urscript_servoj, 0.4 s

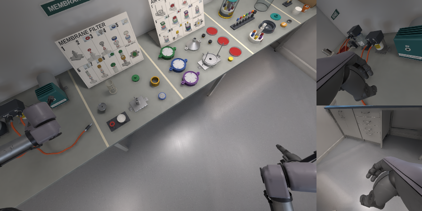R joints -16 37 129 2 -96 152, 395 -468 207, 70 3 -71, -39 -82 -41, 45, tips 15 17 124, 23 77 126, 5 77 125, -11 40 66, -27 38 59. L joints -36 69 122 28 -97 142, 276 565 150, 4 1 -100, 29 -96 0, 26, tips 15 -26 124, 22 -68 125, 5 -67 125, -11 -40 66, -27 -38 59. Torso joints 538. Base. Camera 216 14 827, 38 9 -92, 24 -97 0
servoj([-0.2870, 0.6491, 2.2513, 0.0411, -1.6737, 2.6552]) # right
rq_move(134) # right
set_thumb([0.015, 0.017, 0.124]) # right
set_index([0.023, 0.077, 0.126]) # right
set_middle([0.005, 0.077, 0.125]) # right
set_ring([-0.011, 0.040, 0.066]) # right
set_little([-0.027, 0.038, 0.059]) # right
servoj([-0.6234, 1.1961, 2.1294, 0.4873, -1.7008, 2.4782]) # left
rq_move(185) # left
set_thumb([0.015, -0.026, 0.124]) # left
set_index([0.022, -0.068, 0.125]) # left
set_middle([0.005, -0.067, 0.125]) # left
set_ring([-0.011, -0.040, 0.066]) # left
set_little([-0.027, -0.038, 0.059]) # left
set_torso([0.538])
set_base([0.000, 0.000, 0.0000])

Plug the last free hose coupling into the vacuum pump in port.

servoj([-0.2880, 0.6521, 2.2515, 0.0431, -1.6727, 2.6574]) # right
rq_move(135) # right
set_thumb([0.015, 0.016, 0.124]) # right
set_index([0.024, 0.078, 0.125]) # right
set_middle([0.005, 0.078, 0.125]) # right
set_ring([-0.012, 0.040, 0.066]) # right
servoj([-0.7072, 1.0233, 2.2399, 0.2680, -1.6228, 2.2323]) # left
set_thumb([0.015, -0.025, 0.124]) # left
set_index([0.023, -0.068, 0.125]) # left
set_ring([-0.012, -0.040, 0.066]) # left
set_base([0.000, 0.000, -0.0002])
